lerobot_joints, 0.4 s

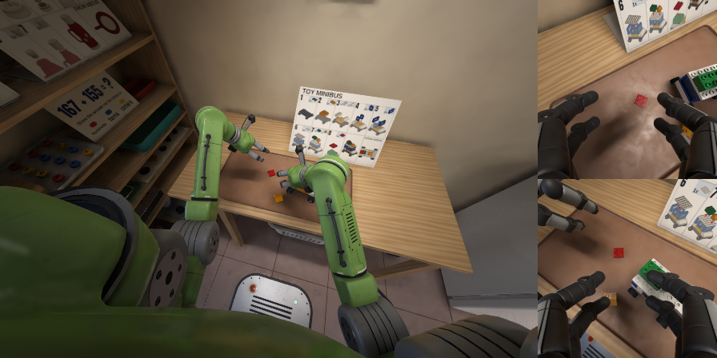R joints -28 -44 95 68 33 -97 113, 493 40 164, 51 35 -79, 57 -82 0, 50, tips 19 -34 147, 18 32 147, -18 32 147, -18 -31 146. L joints 12 -28 95 51 59 -110 89, 574 199 172, 49 -30 -82, -52 -85 0, 72, tips 18 44 147, 18 -44 147, -18 -44 146, -18 44 147. Torso joints 661. Base. Head 15 56. Camera 102 20 697, 54 15 -83, 26 -96 0
{"right_j1.pos": -27.9, "right_j2.pos": -44.4, "right_j3.pos": 94.7, "right_j4.pos": 68.4, "right_j5.pos": 33.3, "right_j6.pos": -96.7, "right_j7.pos": 113.2, "right_grip.pos": 40, "right_thumb_x.pos": 18.6, "right_thumb_y.pos": -34.4, "right_thumb_z.pos": 146.5, "right_index_x.pos": 18.4, "right_index_y.pos": 31.6, "right_index_z.pos": 146.5, "right_middle_x.pos": -18.4, "right_middle_y.pos": 31.6, "right_middle_z.pos": 146.6, "right_ring_x.pos": -18.4, "right_ring_y.pos": -31.0, "right_ring_z.pos": 146.3, "left_j1.pos": 11.8, "left_j2.pos": -28.1, "left_j3.pos": 95.0, "left_j4.pos": 51.2, "left_j5.pos": 59.1, "left_j6.pos": -110.5, "left_j7.pos": 88.7, "left_grip.pos": 57, "left_thumb_x.pos": 18.4, "left_thumb_y.pos": 44.1, "left_thumb_z.pos": 146.8, "left_index_x.pos": 18.4, "left_index_y.pos": -43.9, "left_index_z.pos": 146.9, "left_middle_x.pos": -18.4, "left_middle_y.pos": -43.9, "left_middle_z.pos": 146.4, "left_ring_x.pos": -18.4, "left_ring_y.pos": 43.8, "left_ring_z.pos": 146.7, "t1.pos": 661.4, "forward.pos": 0.0, "left.pos": 0.0, "turn_left.pos": 0.0, "pan.pos": 15.2, "tilt.pos": 55.6}

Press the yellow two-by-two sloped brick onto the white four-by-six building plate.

{"right_j1.pos": -35.4, "right_j2.pos": -33.8, "right_j3.pos": 72.8, "right_j4.pos": 78.6, "right_j5.pos": 28.2, "right_j6.pos": -94.1, "right_j7.pos": 118.5, "right_grip.pos": 25, "right_thumb_x.pos": 18.6, "right_thumb_y.pos": -27.1, "right_thumb_z.pos": 145.5, "right_index_x.pos": 18.4, "right_index_y.pos": 24.1, "right_index_z.pos": 145.8, "right_middle_x.pos": -18.4, "right_middle_y.pos": 24.1, "right_middle_z.pos": 145.8, "right_ring_x.pos": -18.4, "right_ring_y.pos": -24.6, "right_ring_z.pos": 145.1, "left_j1.pos": 11.7, "left_j2.pos": -28.1, "left_j3.pos": 95.1, "left_j4.pos": 51.3, "left_j5.pos": 58.9, "left_j6.pos": -110.5, "left_j7.pos": 88.9, "left_grip.pos": 57, "left_thumb_x.pos": 18.4, "left_thumb_y.pos": 44.3, "left_thumb_z.pos": 146.8, "left_index_x.pos": 18.4, "left_index_y.pos": -44.2, "left_index_z.pos": 146.9, "left_middle_x.pos": -18.4, "left_middle_y.pos": -43.9, "left_middle_z.pos": 146.4, "left_ring_x.pos": -18.4, "left_ring_y.pos": 43.9, "left_ring_z.pos": 146.9, "t1.pos": 661.5, "forward.pos": 0.1, "left.pos": 0.0, "turn_left.pos": 0.0, "pan.pos": 15.3, "tilt.pos": 55.6}
